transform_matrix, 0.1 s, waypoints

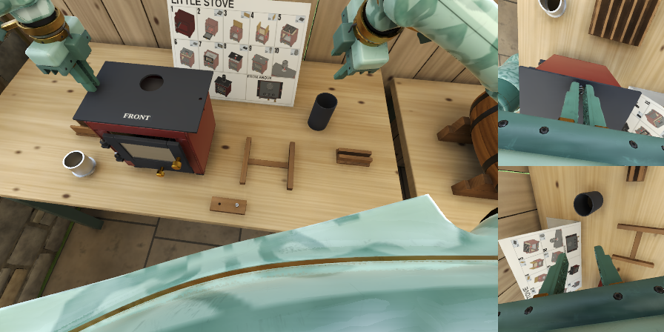R 456 -299 313, 42 -6 -91, -90 13 -42, 40. L 590 231 259, 0 1 -100, 93 -37 0, 8. Base. Head -14 64. Camera 106 -16 655, 43 -11 -90, -25 -97 0
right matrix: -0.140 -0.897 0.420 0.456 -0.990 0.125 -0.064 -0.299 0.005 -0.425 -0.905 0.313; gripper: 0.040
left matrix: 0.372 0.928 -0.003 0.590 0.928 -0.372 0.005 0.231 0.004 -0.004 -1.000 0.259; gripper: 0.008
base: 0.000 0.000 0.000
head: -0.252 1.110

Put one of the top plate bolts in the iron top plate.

right matrix: -0.093 -0.905 0.415 0.452 -0.996 0.083 -0.042 -0.297 0.003 -0.417 -0.909 0.312; gripper: 0.026
left matrix: 0.373 0.928 -0.003 0.591 0.928 -0.373 -0.004 0.231 -0.005 -0.002 -1.000 0.260; gripper: 0.000
